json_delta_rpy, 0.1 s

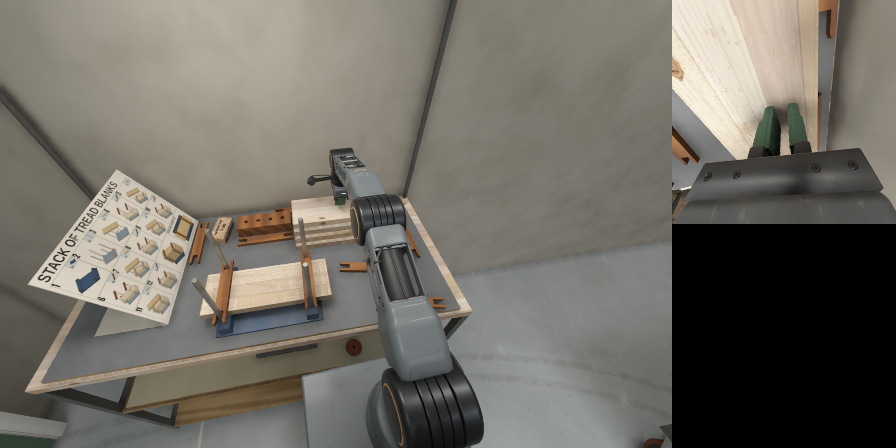R 718 -7 122, 16 0 -99, 99 -3 16, 13. Base. Head -12 46. Camera 18 150 727, 68 -14 -72, -20 -98 0

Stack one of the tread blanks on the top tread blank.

{"arm": {"position": {"x": -7.3, "y": 0.4, "z": 0.0}, "grip": 0.15}}
